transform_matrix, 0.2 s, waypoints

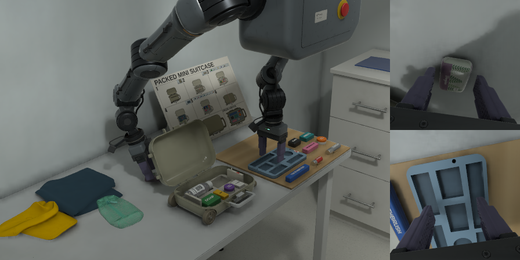R 222 -206 54, 0 0 -100, 100 3 0, 65. L 478 133 34, -24 -22 -95, 67 -74 0, 60. Base. Camera -732 1076 877, 66 -63 -41, -70 -71 -4
right matrix: -0.027 1.000 0.000 0.222 1.000 0.027 0.001 -0.206 0.001 0.000 -1.000 0.054; gripper: 0.065
left matrix: 0.704 0.667 -0.244 0.478 0.631 -0.745 -0.218 0.133 -0.327 -0.001 -0.945 0.034; gripper: 0.060
base: 0.000 0.000 0.000

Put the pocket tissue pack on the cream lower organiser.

right matrix: -0.028 1.000 0.000 0.223 1.000 0.028 0.002 -0.206 0.002 0.000 -1.000 0.054
left matrix: 0.709 0.662 -0.245 0.476 0.625 -0.750 -0.217 0.132 -0.327 0.000 -0.945 0.025; gripper: 0.033
base: 0.000 0.000 -0.001
